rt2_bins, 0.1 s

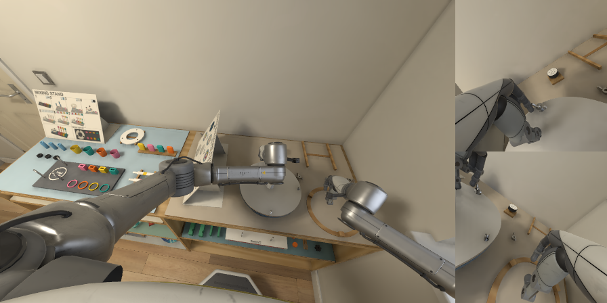R 525 -362 956, 0 0 -100, 100 -9 0, 17, tips 16 28 122, 18 74 123, 7 47 80, -11 43 71. L 641 -106 972, -1 -1 -100, -99 -12 1, 21, tips 14 -23 134, 17 -72 135, 7 -47 80, -11 -44 71. Base. Camera 131 9 1629, 65 9 -76, 14 -99 0

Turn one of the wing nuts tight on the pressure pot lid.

0 128 128 128 128 128 128 215 128 128 128 128 128 128 128 128 128 128 128 128 130 119 128 128 128 136 198 128 128 128 128 127 128 128 128 128 128 128 128 128 128 128
